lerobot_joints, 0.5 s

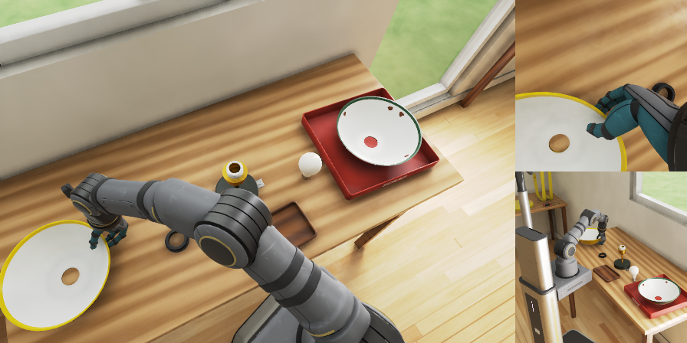R joints -4 56 21 66 -7 55 113, 576 215 47, 6 75 -65, -5 -65 -76, 24, tips 13 21 104, 20 58 105, 5 58 105. Torso joints 534. Base. Camera 180 107 797, 32 -34 -88, -71 -70 1
{"j1.pos": -3.8, "j2.pos": 56.5, "j3.pos": 21.2, "j4.pos": 65.9, "j5.pos": -7.4, "j6.pos": 55.3, "j7.pos": 113.5, "grip.pos": 30, "thumb_x.pos": 12.8, "thumb_y.pos": 21.2, "thumb_z.pos": 104.5, "index_x.pos": 19.9, "index_y.pos": 57.6, "index_z.pos": 105.2, "middle_x.pos": 5.1, "middle_y.pos": 58.1, "middle_z.pos": 105.0, "t1.pos": 534.2, "forward.pos": 0.0, "left.pos": 0.0, "turn_left.pos": 0.0}

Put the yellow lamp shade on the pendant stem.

{"j1.pos": -3.8, "j2.pos": 56.4, "j3.pos": 21.1, "j4.pos": 66.1, "j5.pos": -7.4, "j6.pos": 55.1, "j7.pos": 113.5, "grip.pos": 17, "thumb_x.pos": 12.8, "thumb_y.pos": 26.2, "thumb_z.pos": 104.5, "index_x.pos": 19.9, "index_y.pos": 52.6, "index_z.pos": 105.2, "middle_x.pos": 5.1, "middle_y.pos": 53.1, "middle_z.pos": 105.0, "t1.pos": 534.2, "forward.pos": 0.0, "left.pos": 0.0, "turn_left.pos": 0.0}
